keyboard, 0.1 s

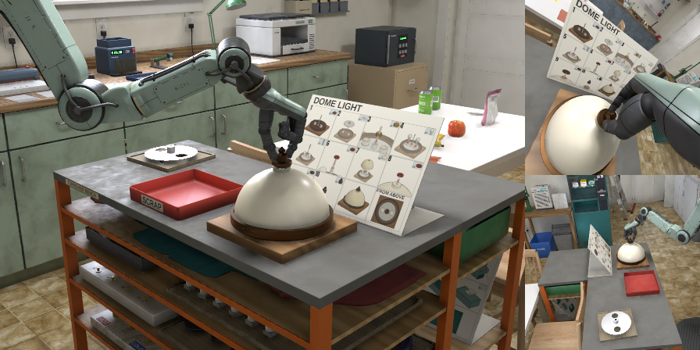R 41 407 1394, 0 100 -1, 91 0 43, 9, tips 21 36 148, 21 75 149, 8 54 76, -13 51 68. Base. Camera 606, 0 31 95, 100 1 0

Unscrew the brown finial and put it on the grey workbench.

> q8 x9
